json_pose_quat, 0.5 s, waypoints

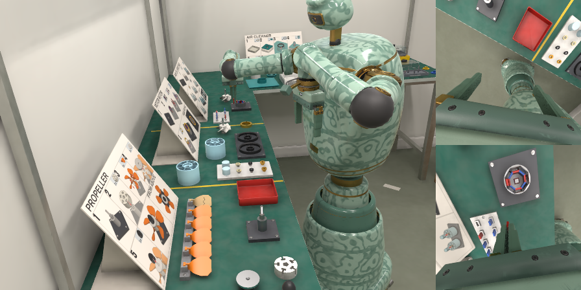R 255 -687 93, 0 1 -100, -96 27 0, 4. L 291 191 260, 0 0 -100, 0 -100 0, 110. Base. Camera 821 1161 716, -22 -88 -42, -96 27 -7
{"right": {"position": [0.255, -0.687, 0.093], "rotation": [0.003, -0.605, 0.797, 0.003], "gripper": 0.004}, "left": {"position": [0.291, 0.191, 0.260], "rotation": [0.001, 1.000, 0.000, -0.001], "gripper": 0.110}, "base": [0.000, 0.000, 0.000]}

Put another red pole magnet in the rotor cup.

{"right": {"position": [0.174, -0.753, 0.088], "rotation": [0.002, -0.598, 0.801, 0.000], "gripper": 0.000}, "left": {"position": [0.292, 0.191, 0.260]}, "base": [0.000, 0.000, 0.001]}
